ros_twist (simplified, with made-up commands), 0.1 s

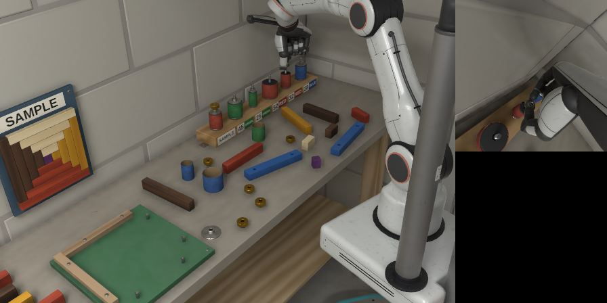R 753 -190 113, 0 0 -100, 62 -79 0, 10, tips 24 44 155, 26 85 156, 9 64 89, -15 61 80, -31 59 72. Base. Camera -517 894 832, 71 -46 -54, -57 -82 -5

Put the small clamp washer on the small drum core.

twist: {linear: {x: 0.001, y: -0.001, z: -0.032}, angular: {x: 0.00, y: 0.00, z: 0.00}}
gripper: {position: 0.000}
thumb: {thumb_x: 0.000, thumb_y: 0.000, thumb_z: 0.000}
index: {index_x: 0.000, index_y: 0.000, index_z: 0.000}
middle: {middle_x: 0.000, middle_y: 0.000, middle_z: 0.000}
ring: {ring_x: 0.000, ring_y: 0.000, ring_z: 0.000}
little: {little_x: 0.000, little_y: 0.000, little_z: 0.000}
cmd_vel: {linear: {x: 0.000, y: 0.000}, angular: {z: 0.00}}
